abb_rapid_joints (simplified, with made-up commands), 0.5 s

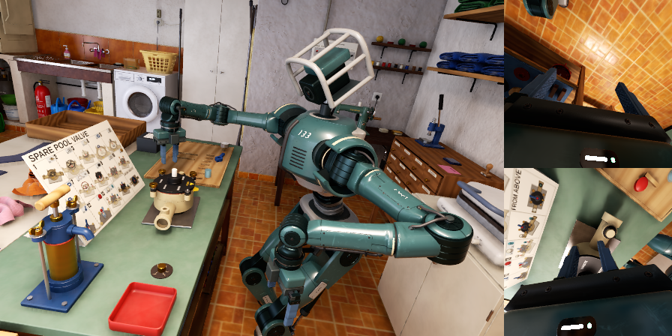R joints 85 37 -72 83 -96 104 111, 531 -210 979, 0 1 -100, -92 -40 0, 35. L joints 101 100 -116 129 -101 80 -149, 281 403 853, 0 0 -100, 0 100 0, 110. Torso joints 359. Base. Camera 571 916 1437, -29 -88 -38, -96 27 12
T_ROB_R: MoveAbsJ [84.8,37.1,-72.2,82.9,-95.9,103.7,110.7], v10, fine, tool0;
T_ROB_R: g_MoveTo 35.2;
T_ROB_L: MoveAbsJ [101.1,99.6,-115.9,129.2,-101.0,79.6,-149.0], v10, fine, tool0;
T_ROB_L: g_MoveTo 110.0;
Set_torso [359.1];
Set_base [0.0,0.0,0.0];

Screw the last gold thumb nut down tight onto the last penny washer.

T_ROB_R: MoveAbsJ [81.1,51.6,-71.8,94.5,-94.4,101.3,61.8], v200, fine, tool0;
Set_base [-0.1,-0.1,0.0];
